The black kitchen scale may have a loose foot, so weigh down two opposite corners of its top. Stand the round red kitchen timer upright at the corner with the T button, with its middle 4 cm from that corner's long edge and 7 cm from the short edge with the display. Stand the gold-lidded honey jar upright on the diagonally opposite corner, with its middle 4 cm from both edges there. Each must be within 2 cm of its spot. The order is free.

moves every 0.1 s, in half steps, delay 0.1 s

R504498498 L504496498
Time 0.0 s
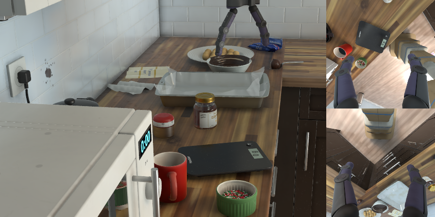C521 R640595632500600500415500448126t500426646i500574647e689515653 L546582578500600500585500553126t500575646i500426647e571501529

R504502498 L504500498
R503512500e492528504 L503512500e505508507
R504528501e491552508 L503528500e511520509
R506544499e491566508 L504542501e511532509
R504550498e491562505 L504550501e505538507
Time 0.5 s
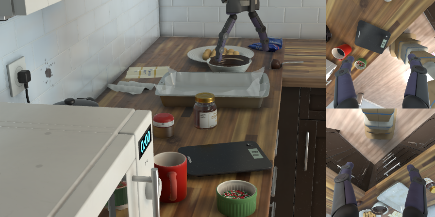C521 R640600632500600500415500447126t500426646i500574647e688521654 L546587578500600500585500553126t500575646i500426647e572503530

R504550498e493556502 L504548498e503538505
R504544498e496546499 L503542497e503538505
R503540500e498544499 L504538498e503538505
R503538500e498542499 L504536498e503538505
R503540500e498542499 L503538500e502538507
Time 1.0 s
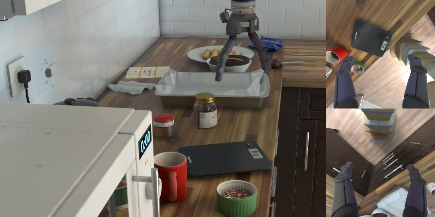C521 R640612632500600500415500447126t500426646i500574647e687535656 L546599578500600500585500553126t500575646i500426647e573513530

R504540498e498544499 L503540500e502538507
R504540498e497544500 L504540498e502538507
R504538498e498540499 L504538498e505536507
R503532500e500538497 L504532498e508534506
R503520500e501530496 L504520498e512528507
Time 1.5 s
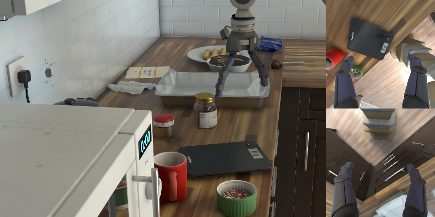C521 R640623632500600500415500447126t500426646i500574647e687545656 L546611578500600500585500553126t500575646i500426647e575523531

Le508512506
hold
L503496500
hold
hold
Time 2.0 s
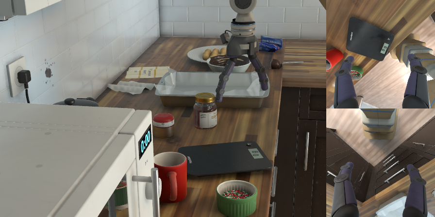C521 R640625632500600500415500447126t500426646i500574647e687549655 L546612578500600500585500553126t500575646i500426647e577526531

R506500499 L490502510502502501500t500492500i500508500e484512507
L472508521505504504500t500488500i500512500e469526513
L447518537511506506500t500489500i500512500e452540518
L428524547515508507500t500491500i500511500e451542522
L418528554521512509500t500493500i500511500
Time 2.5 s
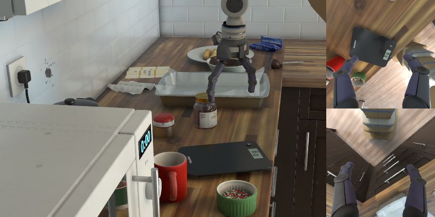C521 R640625632500600500415500447126t500426646i500574647e687549655 L538615584498600505587500550108t500563646i500438647e571530533

L412530558526514513500i500511500
L414528556527514514500t500495500i500504500
L414530556530516514500t500494500i500504500
L411532559530516514500t500501500i500504500
L411536559529516515500t500494501i500517500
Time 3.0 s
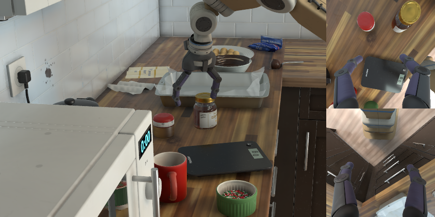C521 R640625632500600500415500447126t500426646i500574647e688549656 L512625601491595529593498537087t500553646i500449647e559543540

R503498500 L418540557524512514500t500498500i500501500
L432544553521510512500t500496500
L453542539517508508500t500499499e478548536
L474536525e487534528
L493518512505502504500e493520515
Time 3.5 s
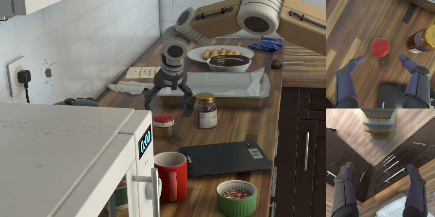C521 R640625632500600500415500447126t500426646i500574647e688549656 L497635612487589543596499529082t500550646i500451647e553554548

L502504504e497510507
hold
hold
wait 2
L506496499
L508494499
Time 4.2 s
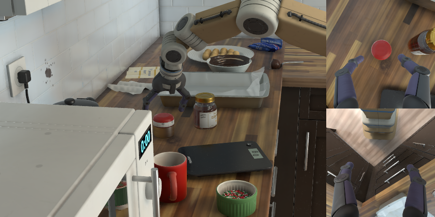C521 R640625632500600500415500448126t500426646i500574647e687549656 L496637614486589544596500529083t500550646i500451647e553556549

hold
L504494498
hold
hold
L503508503
L502522507t500498500i500501500
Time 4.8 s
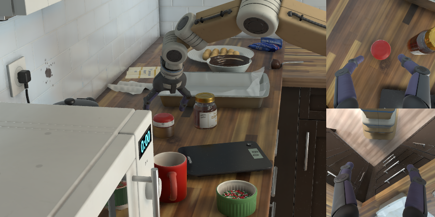C521 R640625632500600500415500447126t500426646i500574647e687549656 L496637614486588545596500529083t500550646i500451647e553555549

L500540513t500494500i500506500
L499554517t500497500i500503500
L499554517t500495500i500507500
L500542513t500499500i500502500
L502526507t500497500i500508499
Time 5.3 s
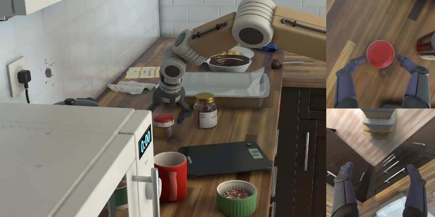C521 R640625632500600500415500447126t500426646i500574647e687549656 L495649618487589544596500529073t500545646i500456647e551562554

L502514504t500501500i500499500
Lt500501500
Lt500501500
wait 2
Lt500495500i500505500
hold
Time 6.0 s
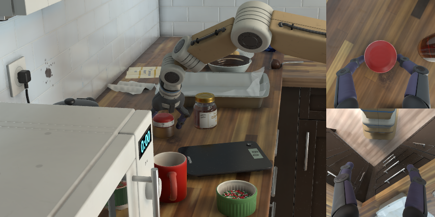C521 R640625632500600500415500447126t500426646i500574647e687549656 L495652619486588545596500529073t500545646i500456647e550566556

Lt500495500
Lt500495500i500505500
Lt500495500i500505500
Lt500495500i500505500
Lt500499500i500501500
Lt500492499i500513498
Lt500483496i500526493
Lt500476494i500535489
Lt500477494i500533490
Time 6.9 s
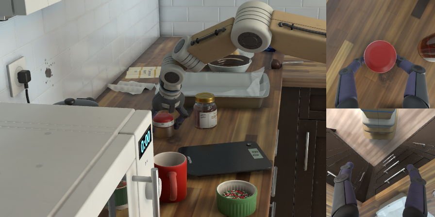C521 R640625632500600500415500447126t500426646i500574647e687549656 L495652619486589544596500529056t500536646i500464646e550566556

L506490499t500476493i500534489
L506482499t500476494
L504466498
L505452497
L511442493
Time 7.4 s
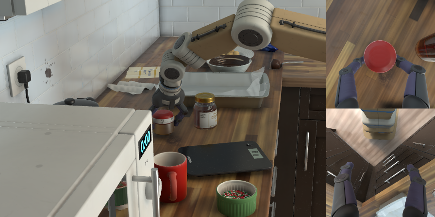C521 R640625632500600500415500447126t500426646i500574647e688549656 L495647618486588545596500529055t500536646i500464646e551562555

L516444490
L519456489
L516472490
L511484493
hold
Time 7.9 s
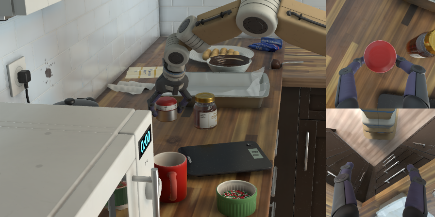C521 R640625632500600500415500447126t500426646i500574647e688549656 L498638616486588545596500529055t500536646i500464646e553556551

L504496498
hold
L505496497
L518494487
L533494475
L555494457
L572496443
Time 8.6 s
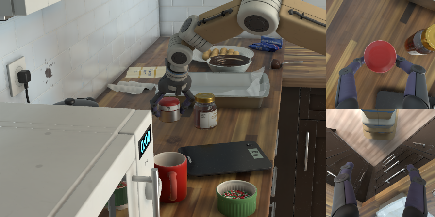C521 R640625632500600500415500447126t500426646i500574647e687549656 L501638614486588545596500529055t500536646i500464646e553553547

L581494434
L587496431
L589496431
L589498431
L589500431
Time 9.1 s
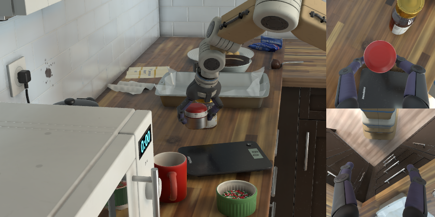C521 R640625632501600500415500447126t500426646i500574647e687549656 L520638598486588545596501529055t500536646i500464646e559548525

L587504431
L575516439
L560530451
L537536470
L516530487
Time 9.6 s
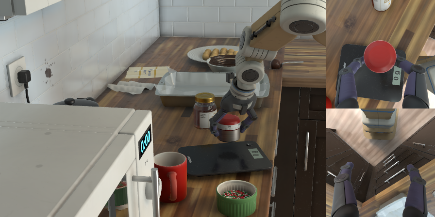C521 R640625632500600500415500448126t500426646i500574647e687549656 L541643581486588545596501529055t500536646i500464646e567548508

L505520497
L503510497500500500500
L504502498
hold
hold
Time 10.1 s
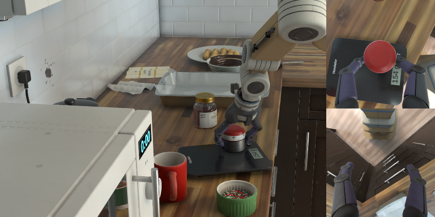C521 R640625632500600500415500447126t500426646i500574647e687549656 L542648581486588545596500529055t500536646i500464646e566550508

hold
hold
hold
Lt500488498i500518497
L501496498t500501500i500501500
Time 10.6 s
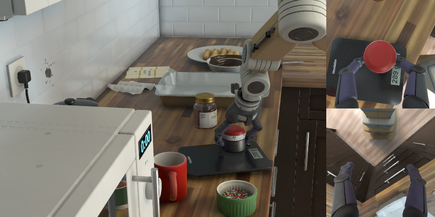C521 R640625632500600500415500447126t500426646i500574647e687549656 L542648581486588545596500529055t500536646i500464646e565550508

L503494497t500502500i500498500
Lt500504500i500496500
L505488497t500509500i500490500
L505478494t500514500i500486500
L507452485t500510500i500490500
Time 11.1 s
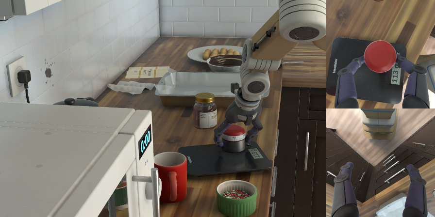C521 R640625632500600500415500447126t500426646i500574647e687549656 L542647580486588545596500529064t500541646i500460647e566549508

L508430481t500504500i500496500
L503420500503504500500t500504500i500495500e542452496
L491422527504510501500i500496500
L479448561504514501500
L472472583507514501500
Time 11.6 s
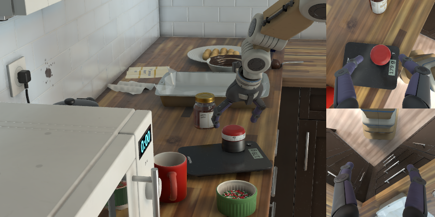C521 R641625632500600500415500448126t500426646i500574647e687549656 L542631580487588547597500526088t500553646i500448647e575539507

L467488594507516501500
L469492596509516502500
L469494599509516502500
L468492597510516503500
L470492591509514502500
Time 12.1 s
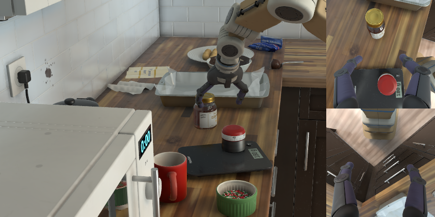C521 R640625632500600500415500447126t500426646i500574647e687549656 L533628604494585552599500512090t500554646i500447647e563543522

L472494585509512502500
L480496566506508502500
L486496546
L495494519
L501496506502500501500
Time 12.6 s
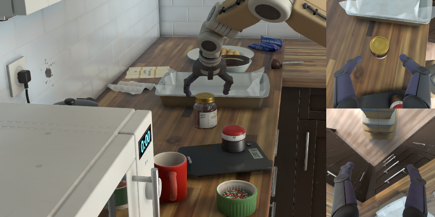C521 R640625632500600500415500447126t500426646i500574647e687549656 L527627623498582557600500503090t500554646i500447647e558545539

L503496500
hold
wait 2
L503496497
hold
hold
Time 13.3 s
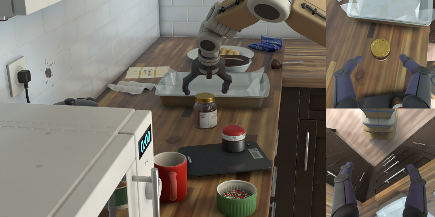C521 R640625632500600500415500447126t500426646i500574647e687549656 L526627624498582557600500503090t500554646i500447647e558545539

hold
L502510504
L503526513t500498500i500501500
L502546523
L502560530t500498500i500500499
L501560527t500494500i500506500
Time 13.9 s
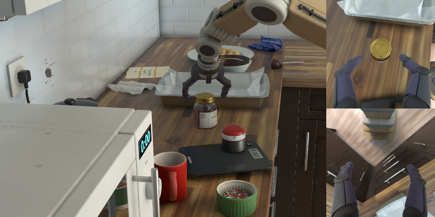C521 R640625632500600500415500447126t500426646i500574647e687549656 L526632627498582557600500503089t500553646i500447647e556548543

L501546521t500497500i500504500
L503528513t500494500i500511500
L505516507t500501500i500501500
L505504504t500496500i500510500
Lt500502500i500497500
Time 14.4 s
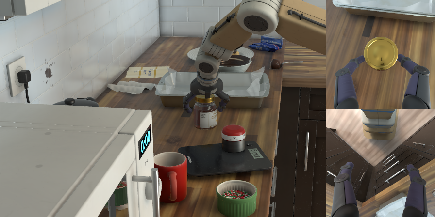C521 R640625632500600500415500447126t500426646i500574647e687549656 L526644632498582557600500503075t500547646i500455646e553554551

Li500497500
hold
Lt500495500i500505500
Li500505500
hold
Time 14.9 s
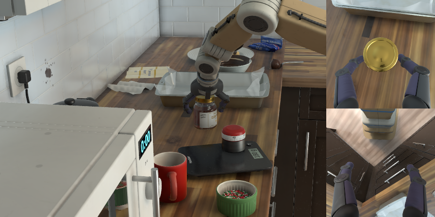C521 R640625632500600500415500448126t500426646i500574647e687549656 L526644632498582557600500503078t500548646i500453647e553555551

Lt500496500i500505500
Lt500496500i500505500
Lt500496500i500505500
Li500507499
Lt500486498i500521496
Lt500477495i500534491
Lt500474494i500537489
Lt500473494i500538489
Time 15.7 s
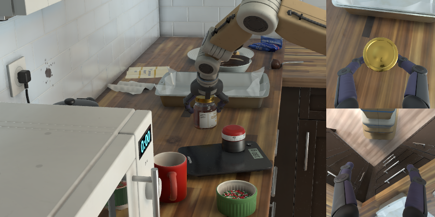C521 R640625632500600500415500447126t500426646i500574647e687549656 L526645632498582557600500503063t500541646i500461646e553555551

L503490500
L501482498
L501464498
L504450498
L503438490
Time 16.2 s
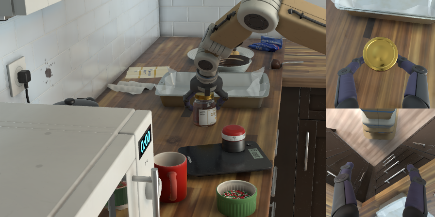C521 R640625632500600500415500447126t500426646i500574647e687549656 L525640632498582557600500503062t500540646i500461646e554552549

L501442483
L497454482
L497470485
hold
L504492495
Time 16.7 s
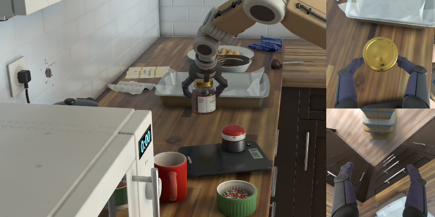C521 R640625632500600500415500447126t500426646i500574647e687549656 L524631629498582557600500503062t500540646i500461646e556547545

hold
hold
L495492483
L486492466500502500500
L475494439500504500500
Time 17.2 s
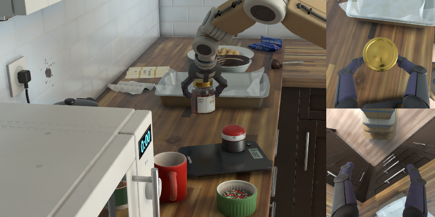C521 R640625632500600500415500447126t500426646i500574647e687549656 L524630627498582557600500503062t500540646i500461646e556547544

L470494419502506501500
L470496404500508500500e505498455
L474496399500508500500e512486469
L479494396500508500500e516482474
L486492393500510500500e514486476
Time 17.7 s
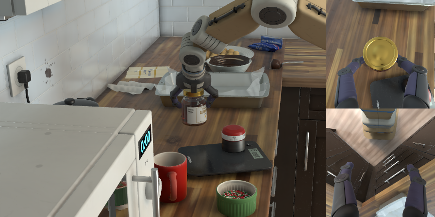C521 R640625632500600500415500448126t500426646i500574647e688549656 L516631605502582558600500497062t500540646i500461646e558547532

L491494390500510500500e512488482
L496494391499510502500e508492486
L501494393499510502500e503498487
L506494394500510500500e501504486
L513496395498510499500e501506483
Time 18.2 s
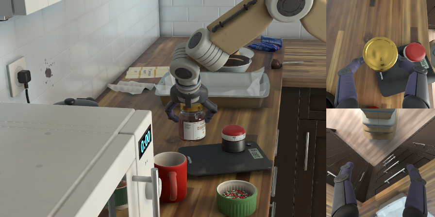C521 R640625632500600500415500447126t500426646i500574647e688549656 L513630577506582557599500488062t500540646i500461646e562543526

L522500400498508499500e499510482
L524514416500506500500e492518488
L523532439500506500500e481528498
L516536467e478532505
L507530488e479530506
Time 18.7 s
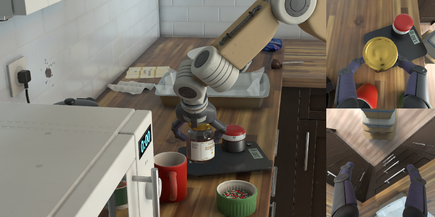C521 R640625632500600500415500448126t500426646i500574647e688549656 L518635556510582557598500482062t500540646i500461646e561545524

L504518498
L504508501
L506500499
L504496498
hold
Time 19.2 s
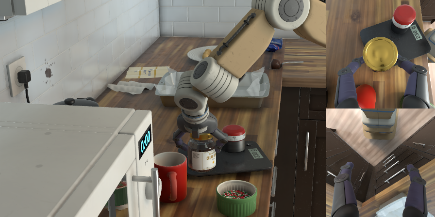C521 R640625632500600500415500447126t500426646i500574647e688549656 L518640555510582556598500482062t500540646i500461646e558548525

hold
L503496500t500486498i500520497e493508505
Lt500499500i500500501e494508508
L503494500t500502500i500498500
L503494497t500504500i500496500e495510503
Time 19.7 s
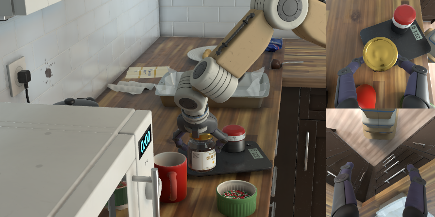C521 R640625632500600500415500447126t500426646i500574647e688549656 L518640555510582556598500482065t500541646i500460647e558549526

L503494497t500510500i500490500e495508506
L503494497t500503500i500497500e495508506
L503490497t500512500i500488500e497506503
L503482493t500520500i500479500e499504502
L503460484t500523501i500473500e505496494
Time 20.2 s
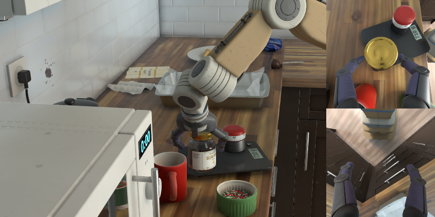C521 R640625632500600500415500447126t500426646i500574647e688549656 L517639554510582556598500482085t500552646i500450647e557549527

L501438473t500517500i500480499
L499422463
L501414457t500504499
L508414452
L514418447
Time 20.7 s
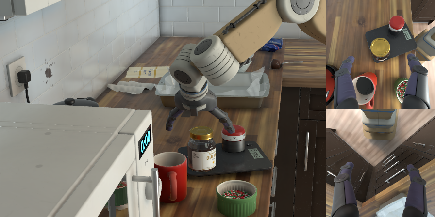C521 R640625632500600500415500447126t500426646i500574647e688549656 L517621546510582557598500482126t500574646i500427647e562545521

L520424444
L521436448
L520450459
L513466474
L510482488
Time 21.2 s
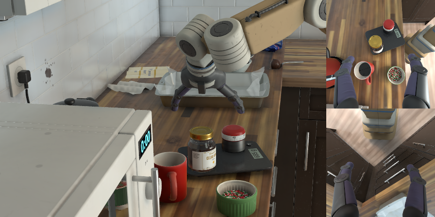C521 R640625632500600500415500447126t500426646i500574647e688549656 L520605534510582557598500482126t500575646i500427647e571543508

L505492497
hold
hold
hold
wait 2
L506498502
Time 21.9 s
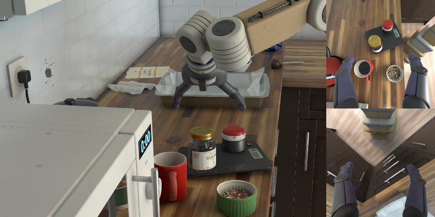C521 R640625632500600500415500447126t500426646i500574647e688549656 L521604533510582557598500482126t500575646i500427647e572543506

hold
hold
hold
hold
hold
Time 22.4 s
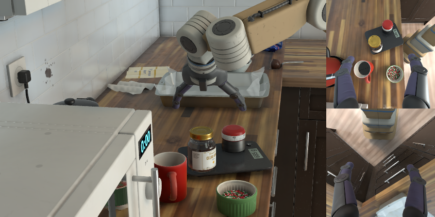C521 R640625632500600500415500448126t500426646i500574647e688549656 L521604533510582557598500482126t500575646i500427647e572543506

hold
hold
hold
hold
hold
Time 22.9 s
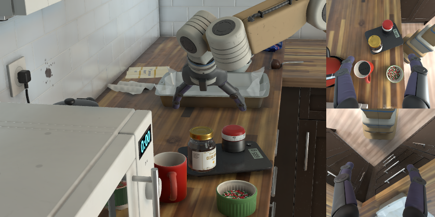C521 R640625632500600500415500447126t500426646i500574647e688549656 L521604533510582557598500482126t500575646i500427647e572543506

done
